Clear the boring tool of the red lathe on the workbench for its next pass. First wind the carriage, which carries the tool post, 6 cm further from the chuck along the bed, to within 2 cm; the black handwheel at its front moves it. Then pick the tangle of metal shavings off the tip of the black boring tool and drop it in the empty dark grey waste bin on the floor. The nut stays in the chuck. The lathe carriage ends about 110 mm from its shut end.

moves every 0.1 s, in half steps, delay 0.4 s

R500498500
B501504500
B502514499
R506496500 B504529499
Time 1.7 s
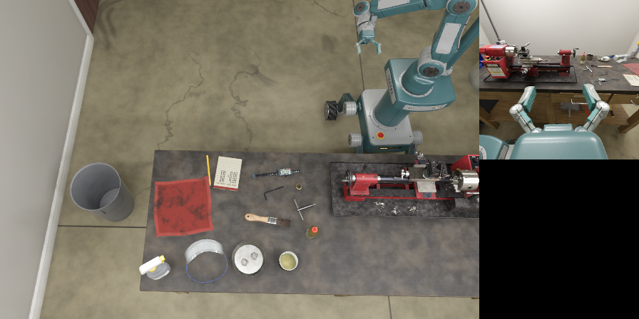C568 R628813494501507400400495498070

B505543498
B507553497
B508558497
B508559497
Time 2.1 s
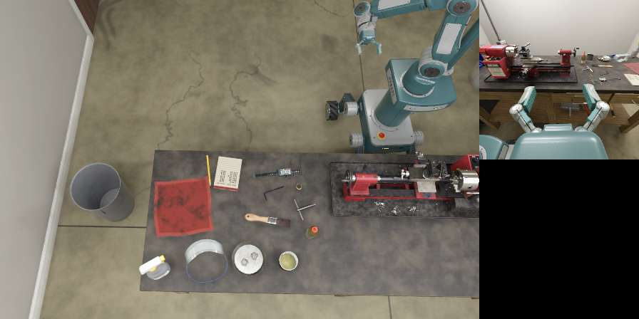C568 R629814494501507400400496498070

B507557497
B506551498
B506542498
B505531498
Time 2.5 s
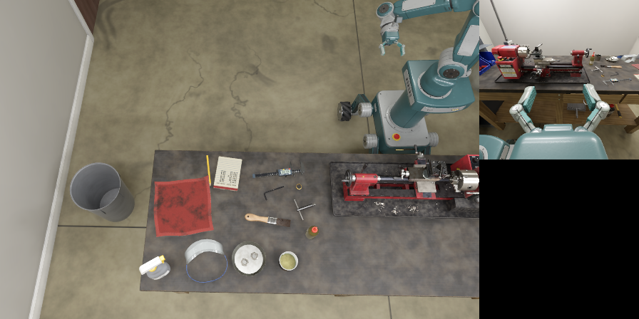C568 R656813493501507400400495499070

B503517499
hold
hold
hold
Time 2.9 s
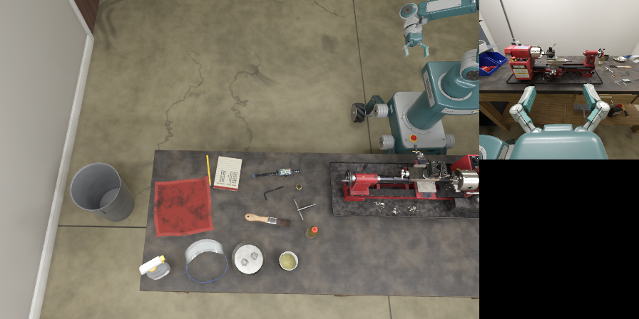C568 R678813491500507400400495500070

hold
hold
hold
hold
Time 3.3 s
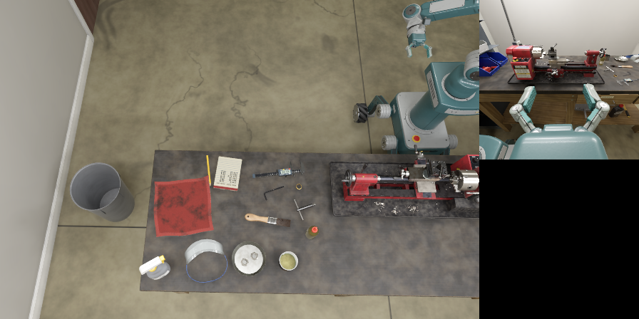C568 R679813491500507400400495500070

hold
hold
hold
R500502476500502504497
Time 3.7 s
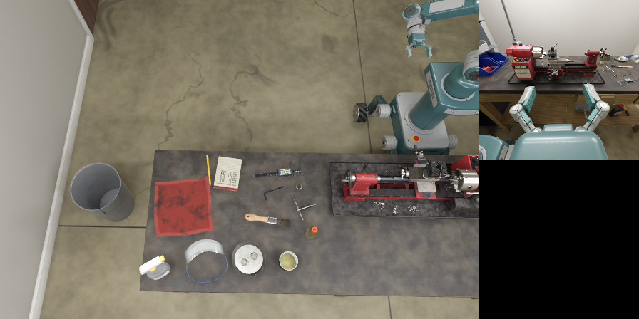C568 R679813491500507400400495500070

R499506448503502508491
R501510424505504510500
R504514410505506512492
R510518403503506512500
R516522401505504512491
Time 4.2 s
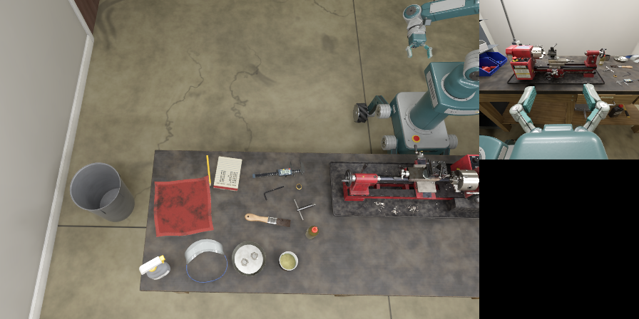C568 R679814489499507400400494501068

R522526402505504510500
R528532404504504506489
R534540410506504504500
R539544415506502502488
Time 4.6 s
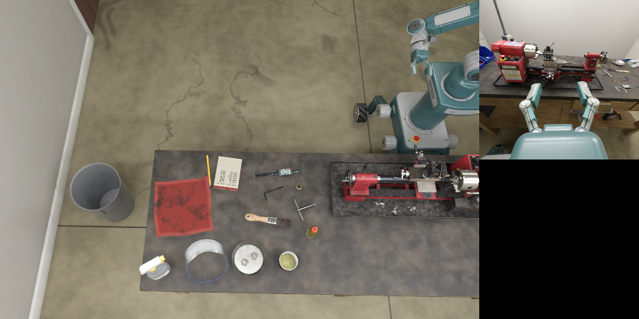C568 R679817470495510401401486503054

R543550421506500498500
R545558427508500496494
R546564433507498492500
R544570439507496490500
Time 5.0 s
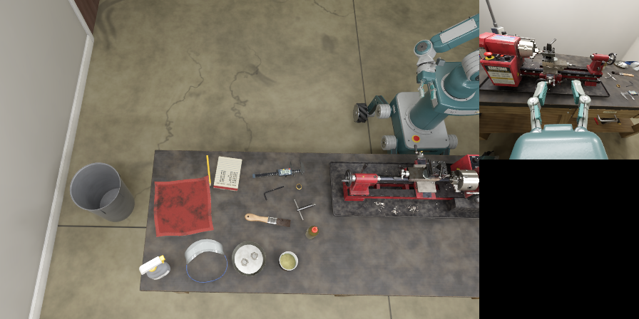C568 R685824449492513401402481505038

R543578445505494488500
R541582451505494484500
R537588458503496482500
R530590464501496480500
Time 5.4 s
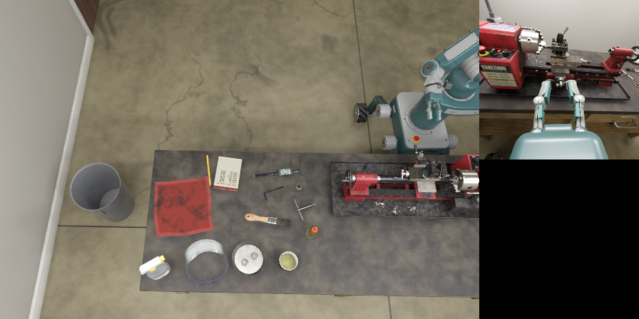C568 R694837432493518402401484504026

R520592471499498478500
R513586479497500478500
R505568488495502482500
R502548496495502488500
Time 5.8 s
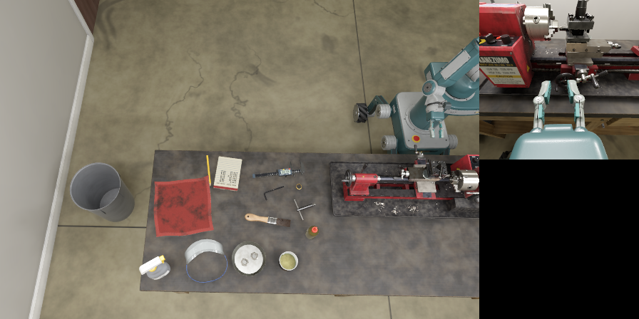C568 R703855421499522402400495500026

R500524500496502494500
hold
hold
hold
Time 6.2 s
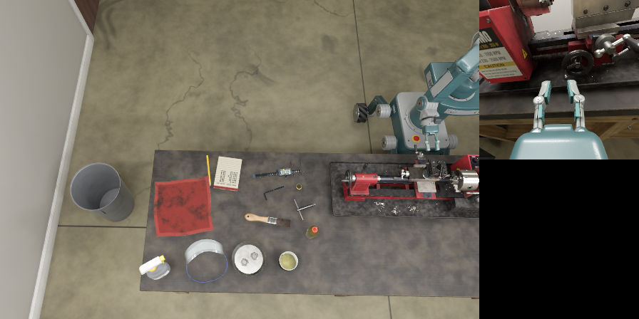C568 R706874415503519402401511499026

hold
hold
R502494502
R502492504
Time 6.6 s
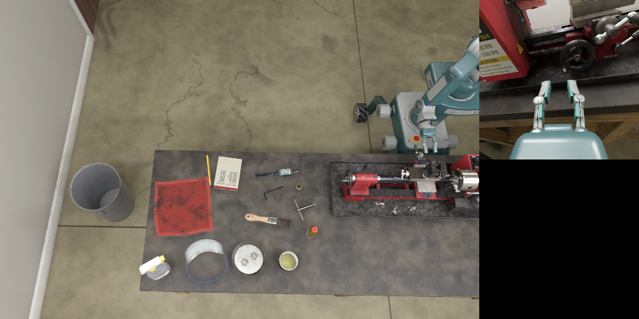C568 R706877415502517401401513500026

hold
hold
hold
R497506488
R492512474502500498500
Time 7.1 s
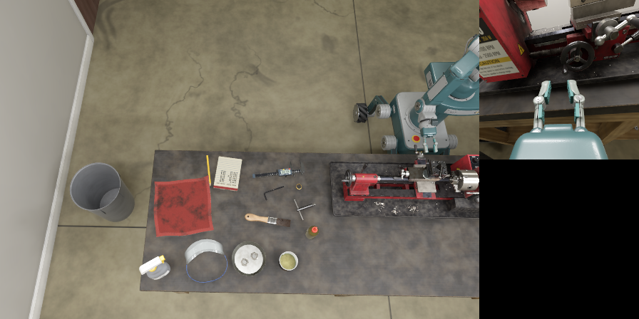C568 R706877416502517401401513500026

R490512467
R492508464500502498500
R496504466
R498502470
R498498476
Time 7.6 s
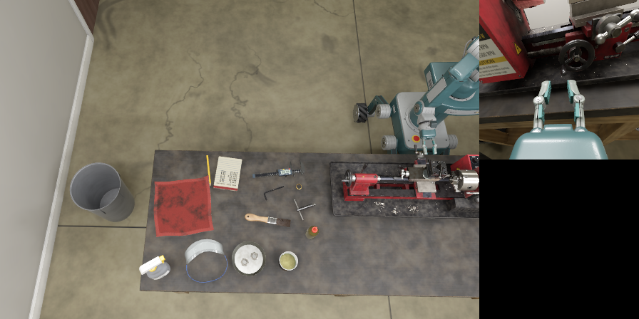C568 R705878413503517402401514500026

R501496484
R501496492
hold
hold
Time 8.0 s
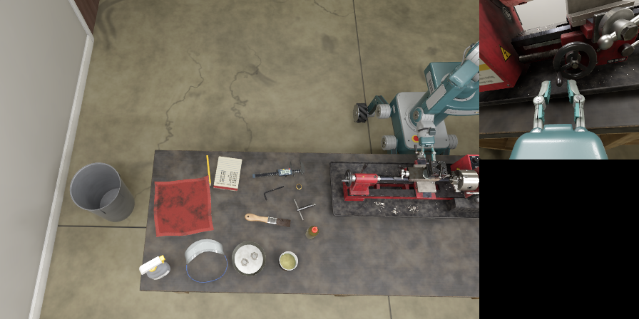C568 R703880405502517402401515501026

R500498502500500500483
hold
hold
hold
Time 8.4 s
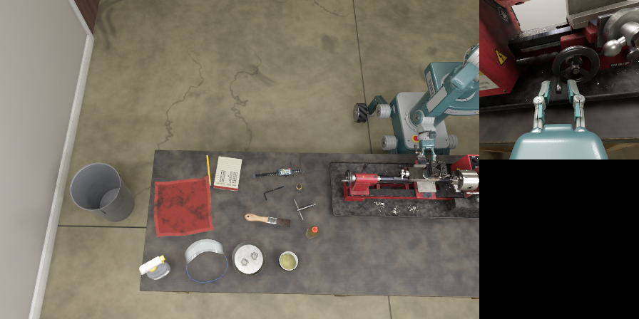C568 R703880402502517402401515501026

R500496502500500502497
hold
R502494502500500500500
R506484502500500494500
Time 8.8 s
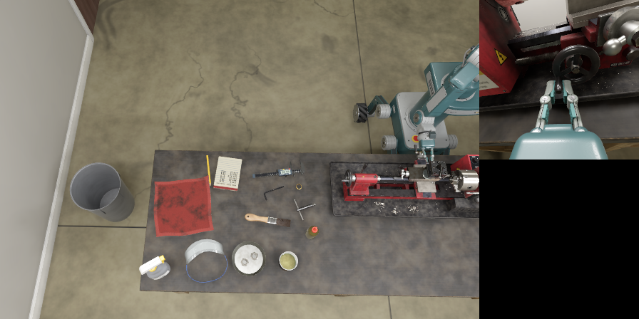C568 R703880402502517402401515501010

R508470501499502490500
R500458502499504484500
R486452503501502482500
R468462502499502486500
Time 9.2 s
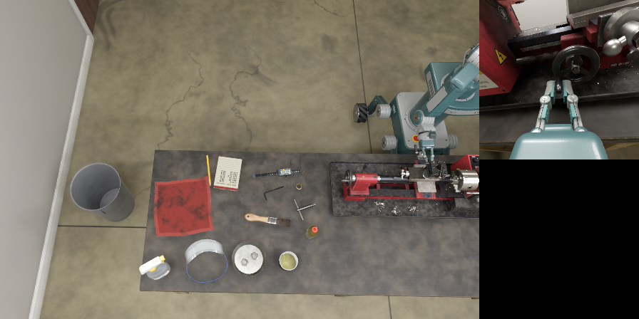C568 R703880402502518402401514501010

R458476503499502490500
R452492503500502496500
R448506501500502504506
R446520501501500512500
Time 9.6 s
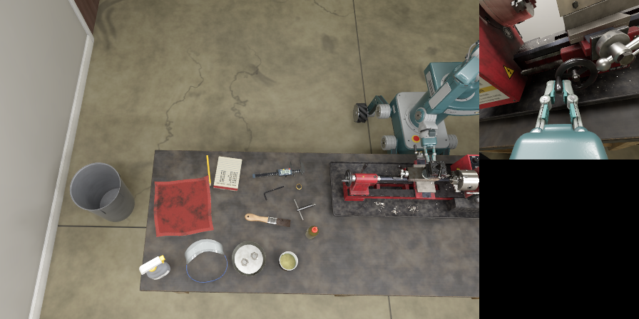C568 R702874403502518402403526503011

R446526501501498518504
R460536501501496522500
R478544501500496524506
R502540502499498522504
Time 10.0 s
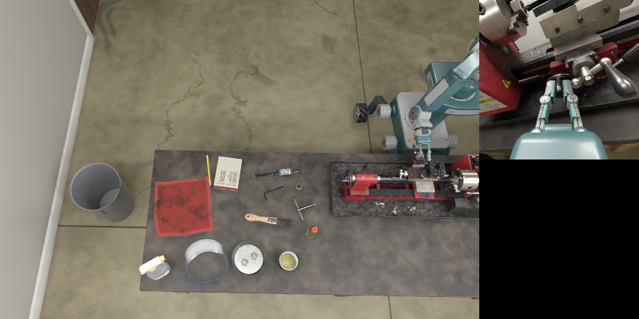C568 R694870403502516401404528503011

R522532501499500518506
R534520502501498512500
R542508501
R548496501500498498500
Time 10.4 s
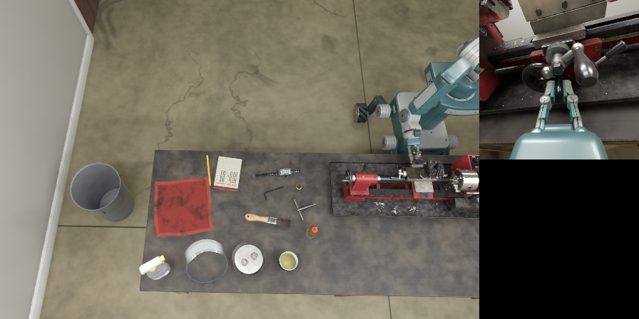C568 R686878403503517402401514499011

R552484503499500492500
R546472503499502484500
R534460502501504480504
R512452503501504478506
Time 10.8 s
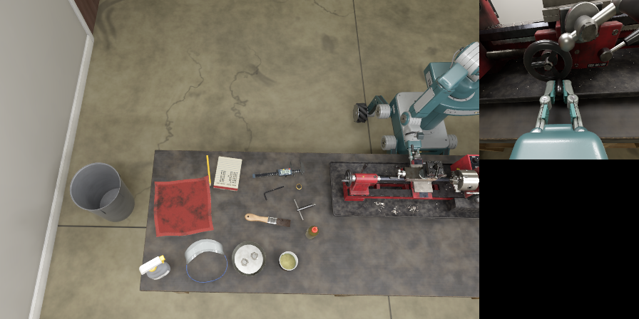C568 R690884403501518402400505500011

R494452502501502478504
R476458504499502482500
R462470502499502486500
R454484503
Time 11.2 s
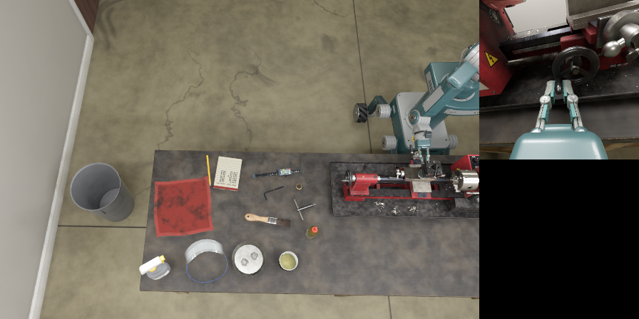C568 R699879403501518402401516502010

R450500501500500502500
R446514501501500510506
R446522501501498516500
R456534501499496520504
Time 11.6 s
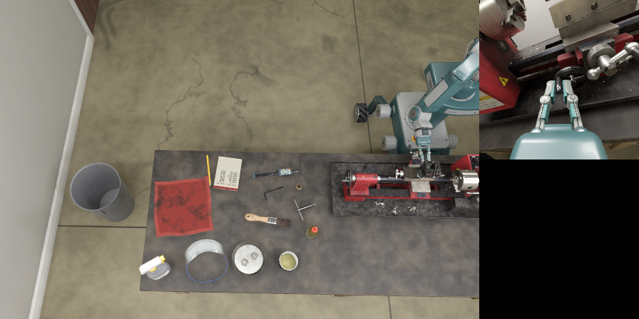C568 R695871403502517402405530503011

R468544502500498524506
R494544502500498524500
R516536501499498520500
R530524500501498514500
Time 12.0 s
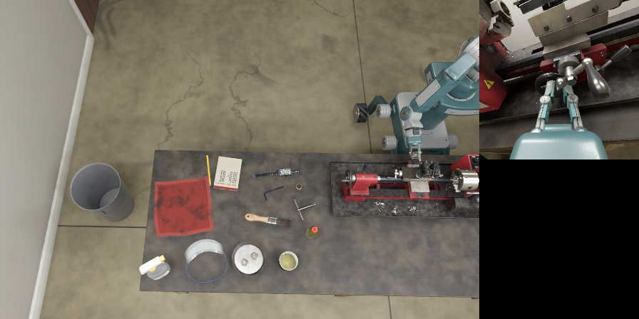C568 R684873403503517402403524502011

R538512502501500510500
R542500501500500502500
R548490503500500494500
R546476501499500486504
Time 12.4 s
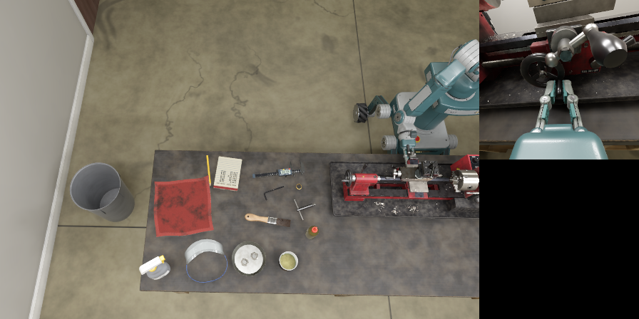C568 R683881403502517401400508499011

R538466502501502480506
R520454501501502478504
R502450502501504478500
R482456501501504480500
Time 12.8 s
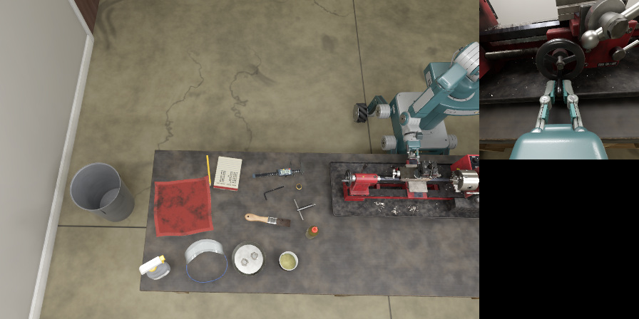C568 R690883403501518402400507500011

R466464502499502484506
R454480501
R448496501
R446512501502500506500
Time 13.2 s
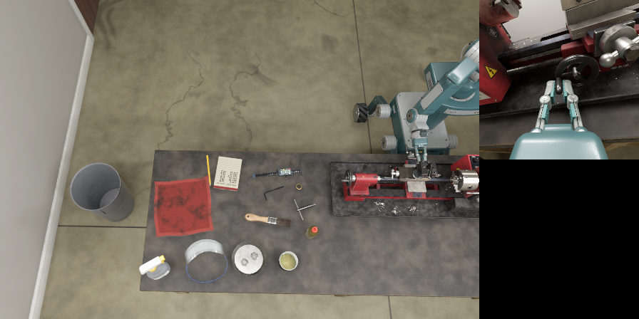C568 R694877403502518402402521502011

R446520501501500514504
R452530501499498520500
R462540500499496522506
R486544501499498522504
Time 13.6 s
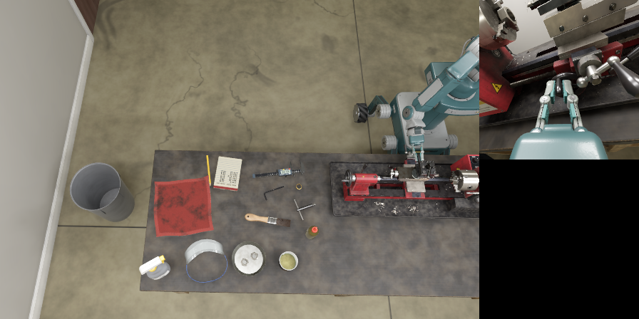C568 R686870403503517401404529502010

R508540501499498522500
R526528500501498518500
R536516502501498512506
R544506501500498504504
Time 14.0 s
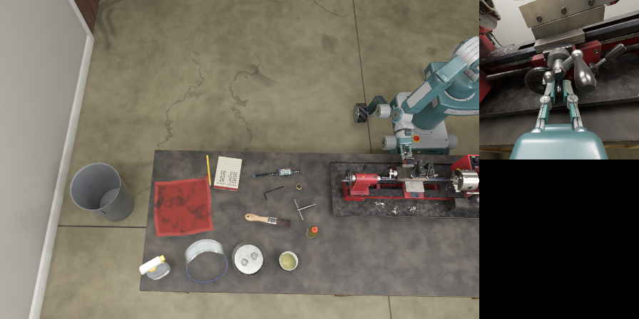C568 R677877403503517402402517500011

R550494503500500496506
R552480503499500488500
R546468501499502484500
R528456502501504480504
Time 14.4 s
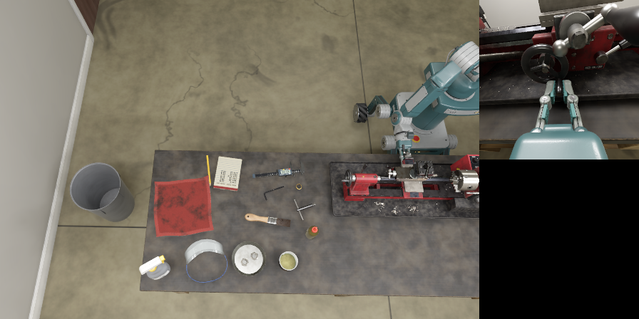C568 R679883403501518402400505500011

R512452501501502478506
R496460502501502480504
R490470503499500488506
R492478503500500494504
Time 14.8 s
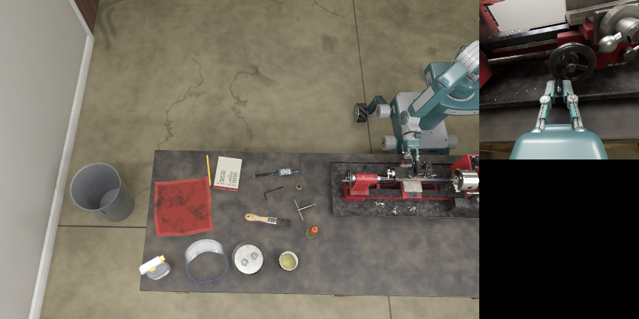C568 R688881403501517402401512501011

hold
hold
hold
R500492502
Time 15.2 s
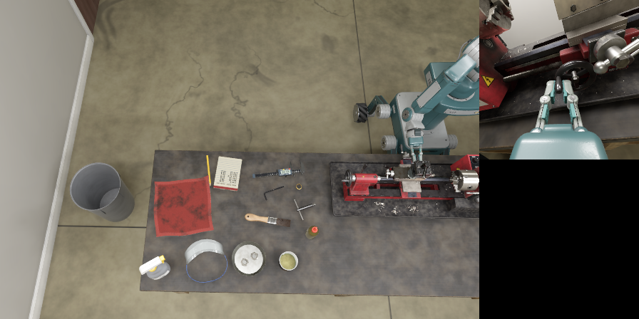C568 R687874403502518402404526503011

hold
R502492502498500502500
hold
hold
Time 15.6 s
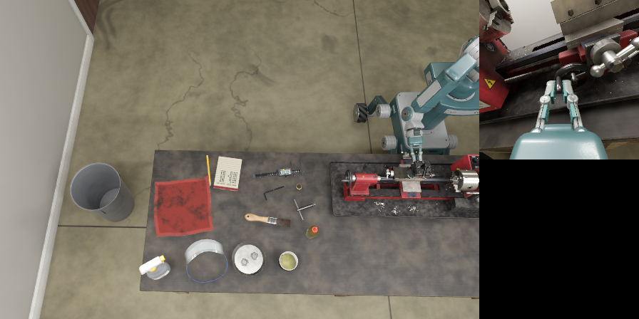C568 R687873403502519402404528503011

R502494502498500500511
hold
hold
hold
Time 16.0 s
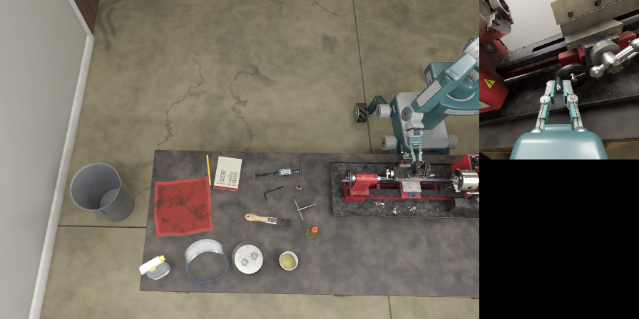C568 R687873403502518402404527503010

R503494514
R504490536
R505486546499500508500
R506482538497498522500
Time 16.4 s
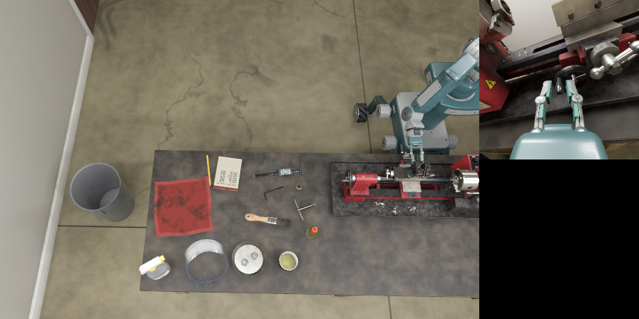C568 R687872403502518402404527503022

R506480526496498532500
R505478520496500536500
R507478516496500536500
R507476512496498536500
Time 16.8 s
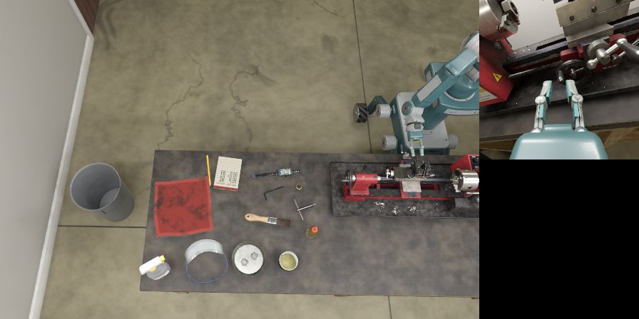C568 R688871410501517401403523503022

R504476508498498536510
R504472506498500536500
R504472504498500536500
R506472500498500536500
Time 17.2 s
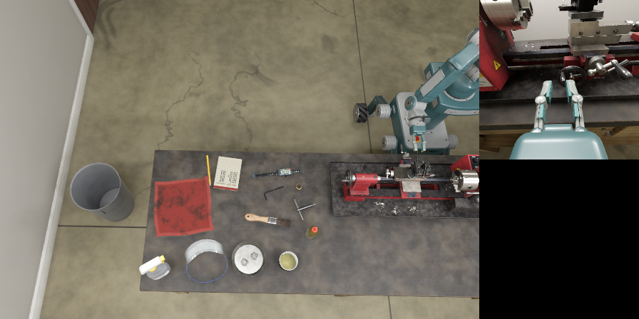C568 R689866413497514401400496502022

R506474498498500536500
R504474496498502536500
R502474494498502536500
R503474492498500536500
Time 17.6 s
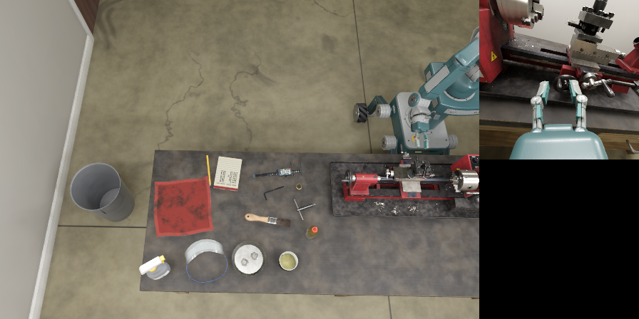C568 R689862414495513401404472502032

R503476490500500536500
R501476488500502536500
R501476488500502538500
R501478486500502538500
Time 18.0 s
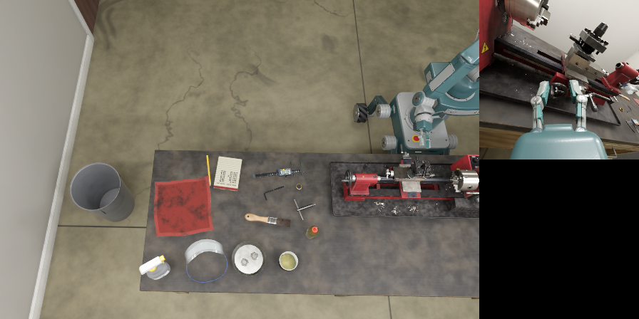C568 R690856413490510401417444503032

R501480484500502536500
R501482484500504536500
R501482482500504536500
R499484480502504536500
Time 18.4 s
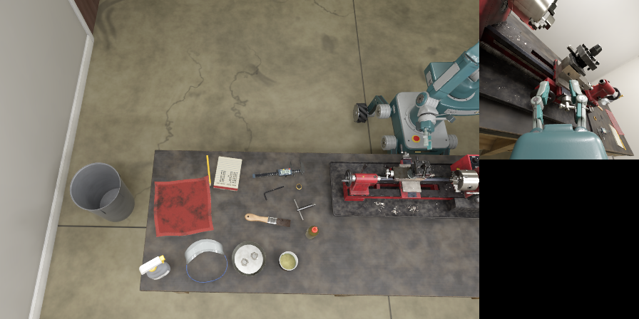C568 R690852410487507401436423503032

R499486480502504536500
R499488480502504536500
R499488480504504536500
R499490480504504534500
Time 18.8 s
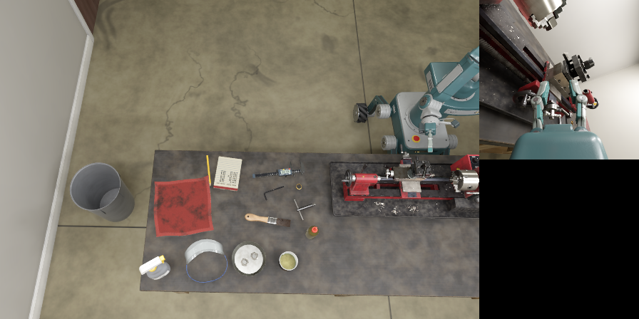C568 R690849406483504401457410503032

R497492484502502528500
R497494488501502522500
R500496494501502514500
hold
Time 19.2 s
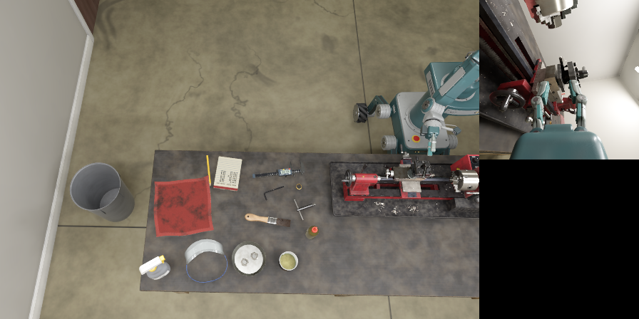C568 R689846401479502402486401501032

hold
R500496502
hold
R499496490
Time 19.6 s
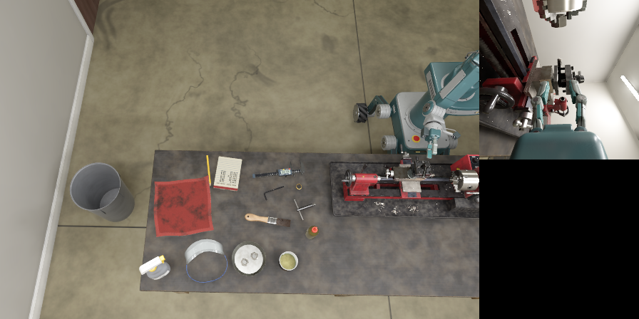C568 R689846398478500403500400500032

R496496472
R491496452
R488496435502498498500
R488496431
R488496441
R489496453
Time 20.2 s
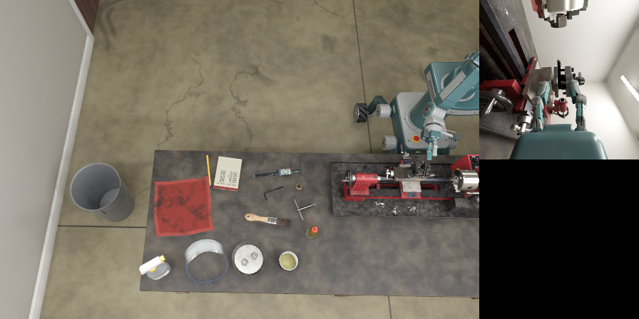C568 R688846395477500403500400500032

R492496464
R494496474500500500492
R497496482
R497498490
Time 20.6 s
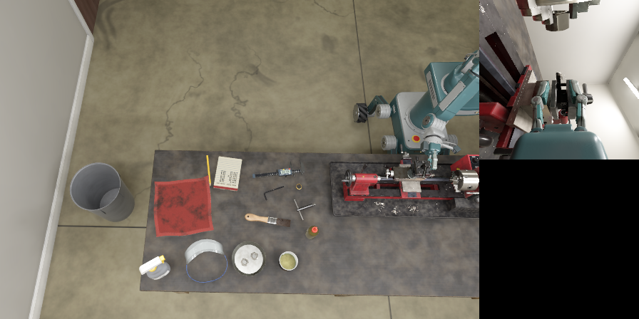C568 R685846381478501402499400499032

hold
R500498502
hold
hold
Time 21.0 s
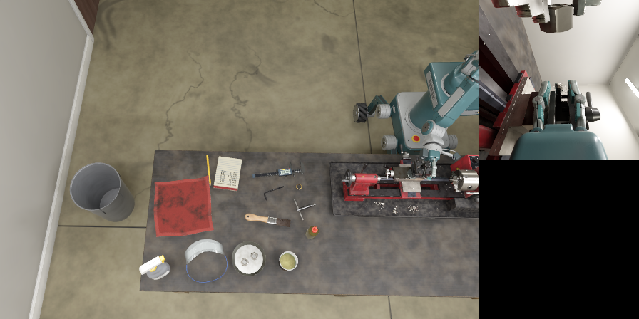C568 R684845374478501402499400499025

hold
hold
hold
hold
